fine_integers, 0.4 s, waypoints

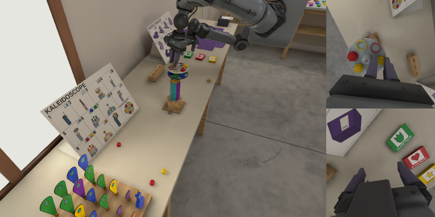R 479 -204 93, 16 -10 -98, -56 -83 -1, 94. L 421 262 255, 9 16 -98, 86 -51 0, 20. Base. Camera 105 1159 778, 29 -68 -67, -92 -38 -1
47889,-20450,9284,29479,-9063,2770,9400,42053,26188,25502,-26406,-15087,-2435,2048,0,0,0

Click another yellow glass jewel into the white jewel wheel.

47879,-20438,9327,29479,-9063,2774,9400,42028,26252,25571,-26421,-15078,-2435,3548,19,-22,-1
